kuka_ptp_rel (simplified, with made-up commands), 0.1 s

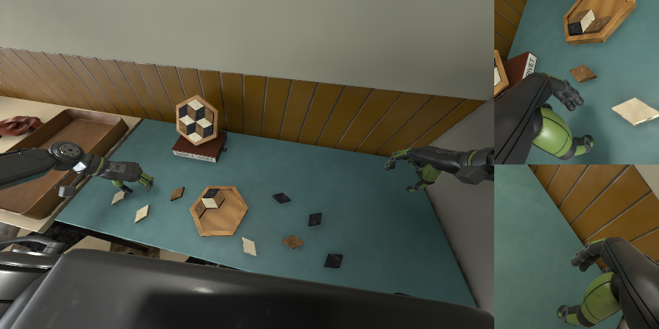R joints 105 97 -106 117 88 -54 1, 396 -401 216, -1 0 -100, 94 35 -1, 61, tips 15 9 124, 24 84 126, 7 85 125, -10 40 66, -21 39 59. L joints 3 93 -34 96 129 -50 -86, 324 444 73, -5 6 -100, -38 92 7, 45, tips 15 -17 124, 24 -76 126, 7 -77 126, -10 -40 66, -21 -39 60. Torso joints 465. Base. Head 7 54. Camera 93 9 624, 58 7 -81, 12 -99 0

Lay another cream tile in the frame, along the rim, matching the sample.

L: PTP_REL {A1 0.53, A2 -1.16, A3 -0.05, A4 -5.73, A5 1.95, A6 -4.41, A7 -5.44}
